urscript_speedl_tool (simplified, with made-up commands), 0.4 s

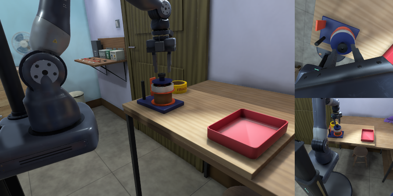R 51 151 750, 0 100 0, 97 0 -25, 44. Base. Camera 1134, -3 34 94, 100 8 0

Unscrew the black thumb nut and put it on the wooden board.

speedl(in_tool([0.001, -0.006, 0.005, 0.00, 0.00, 0.00]), a=5)
rq_move(154)
set_base([0.000, 0.000, 0.000])
